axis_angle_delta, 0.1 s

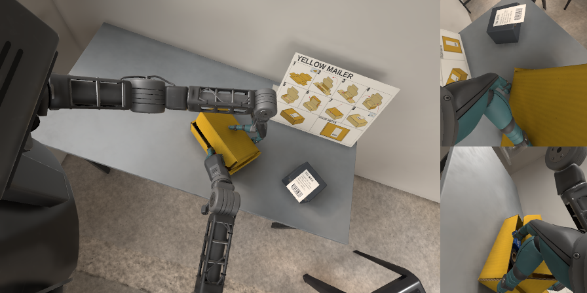R 499 -2 89, 48 17 -86, -15 98 11, 96, tips 16 -12 123, 24 102 125, 7 105 125, -10 40 66. L 639 81 88, -44 30 -85, -69 49 53, 96, tips 18 23 119, 24 -107 124, 6 -107 126, -10 -40 66. Base. Camera 310 -165 913, 25 26 -93, 91 -38 14

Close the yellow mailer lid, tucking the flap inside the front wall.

right position: 1.2 -0.1 1.1; rotation: 0.25 0.10 0.96 3.7; thumb: 0.0 0.0 0.0; index: 0.1 0.4 -0.1; middle: -0.4 0.4 -0.1; ring: 0.0 0.0 0.0
left position: -0.5 0.8 -1.7; rotation: -0.18 -0.39 0.90 5.0; gripper: 9.6; thumb: 0.1 -2.3 0.7; index: 0.0 0.1 0.1; middle: 0.0 0.0 0.0; ring: 0.0 0.0 0.0
base: 0.0 0.0 0.0
